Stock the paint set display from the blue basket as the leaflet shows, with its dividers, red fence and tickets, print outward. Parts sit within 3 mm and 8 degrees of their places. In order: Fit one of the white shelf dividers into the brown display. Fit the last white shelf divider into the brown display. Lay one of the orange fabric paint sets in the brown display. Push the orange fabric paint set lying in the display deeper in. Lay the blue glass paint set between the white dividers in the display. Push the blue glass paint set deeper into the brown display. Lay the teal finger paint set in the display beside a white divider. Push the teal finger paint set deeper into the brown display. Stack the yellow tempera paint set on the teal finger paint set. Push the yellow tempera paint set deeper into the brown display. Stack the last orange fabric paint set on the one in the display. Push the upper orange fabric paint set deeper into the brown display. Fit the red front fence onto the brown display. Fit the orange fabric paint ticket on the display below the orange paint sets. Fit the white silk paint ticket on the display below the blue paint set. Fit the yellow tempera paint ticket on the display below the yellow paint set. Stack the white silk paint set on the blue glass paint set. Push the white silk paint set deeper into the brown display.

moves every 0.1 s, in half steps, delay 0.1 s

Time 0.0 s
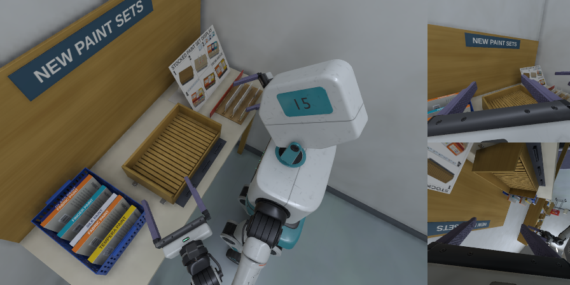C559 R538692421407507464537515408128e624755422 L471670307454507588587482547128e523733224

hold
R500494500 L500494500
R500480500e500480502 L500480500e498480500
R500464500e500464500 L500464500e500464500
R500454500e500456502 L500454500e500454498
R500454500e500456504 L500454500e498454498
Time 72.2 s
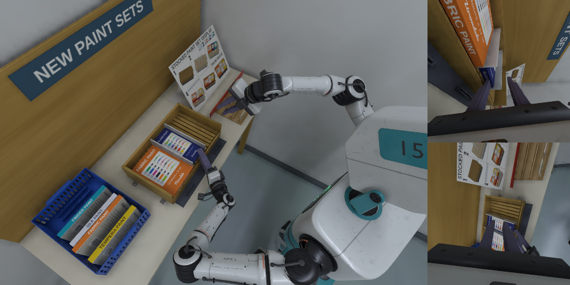C559 R517685396450582529571557459022e623644388 L496741377459511591488401507049e490696260

L516486483
L525474464498498500484
L505466446488492497500e491466463
L474468435480486496500e488450451
L445478437474482496500e491446447
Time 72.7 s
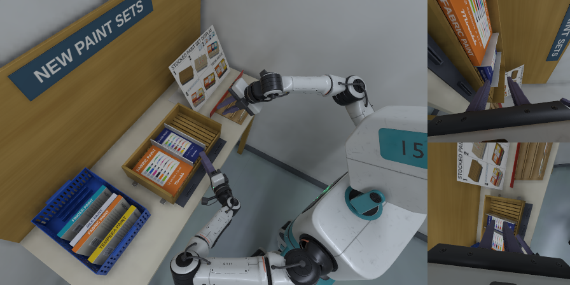C559 R517685396450582529571557459022e623644388 L496734366455519587486402514049e489689252

L427486445470480495500
L420490449468480495500
L424490449468480495500
L426490449470478495500
L432492452470478493500
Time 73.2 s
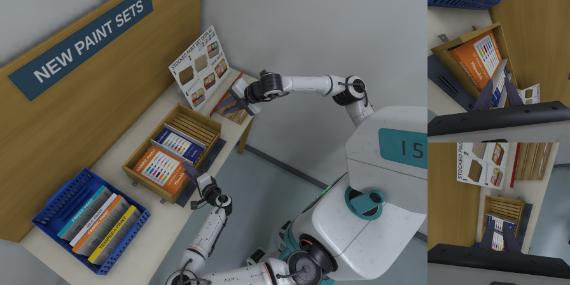C559 R517685396450582529571557459022e623644388 L476731352441544568477410538033e488678240

Re498500500 L438492454468478493500e500464498
L446492457468478495500e497464506
L453492460468478495500
L459494460468480493500
L467492465468480493500
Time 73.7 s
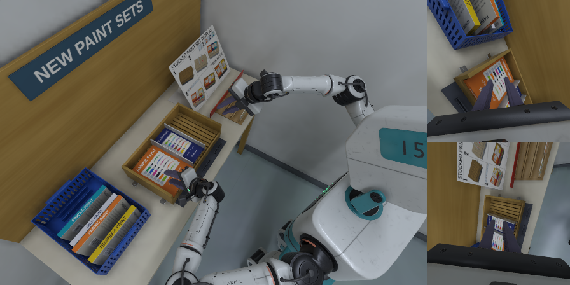C559 R517685396450582529571557459022e623644388 L462729340434563540463426556033e488670242

L471492467468478495500
L477492470468478495500
L481492470470480495500
L483490470470480495500
L484490472470480495500
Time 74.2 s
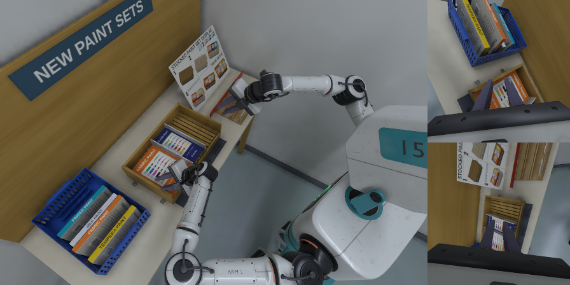C559 R517685396450582529571557459022e623644388 L456726331433574507448446566033e488664254

L488490479474482496500
L490492481478486496500e506484541
L491496485484490499500
L495498491490494499500
L498498496496496500500
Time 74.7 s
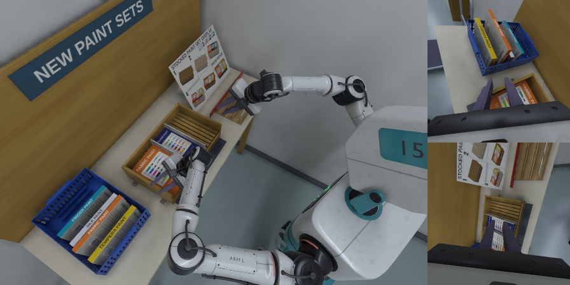C559 R517685396450582529571557459022e623644388 L453725327436575485438461568033e489661263

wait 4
L498500500
hold
L498500500
hold
hold
B501500500
B508500500
